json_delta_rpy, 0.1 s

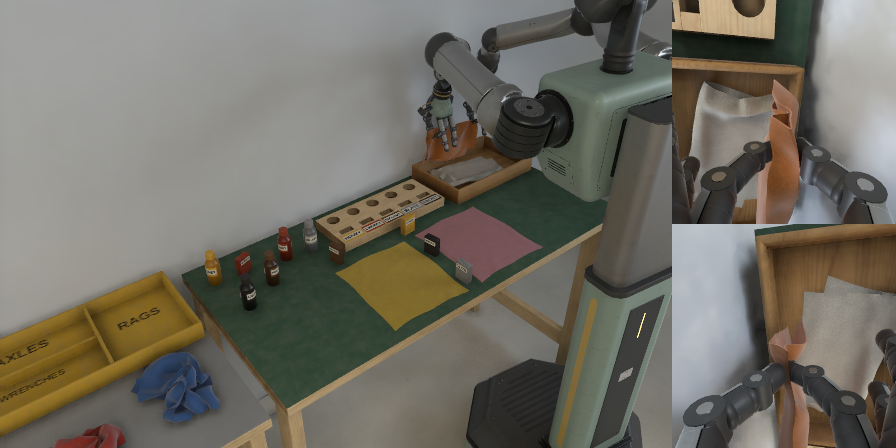R 710 -146 173, 18 3 -98, -97 -15 -18, 0, tips 0 -7 143, 23 78 145, 0 5 148, -23 77 145. L 684 38 175, 18 4 -98, 97 14 18, 0, tips 0 12 146, 23 -89 140, 0 -5 147, -23 -78 145. Base. Camera -824 1104 1083, 75 -34 -57, -45 -89 -6

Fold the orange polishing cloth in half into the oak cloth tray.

{}
